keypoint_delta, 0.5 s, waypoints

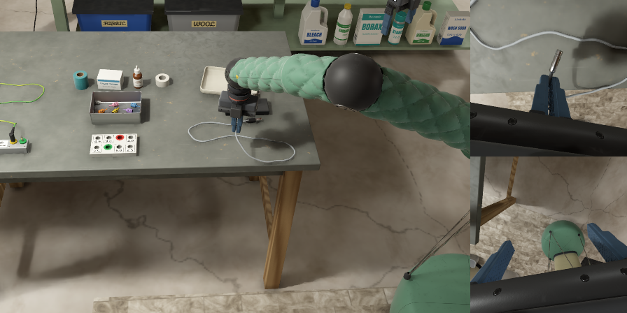R 571 961 1567, 0 100 0, 78 0 63, 110. L 69 1173 1280, 0 100 0, 98 0 -18, 4. Camera 1266, 4 71 70, 100 -6 0

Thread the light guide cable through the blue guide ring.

R498501501501499500501500500 L497490618497499504505499495
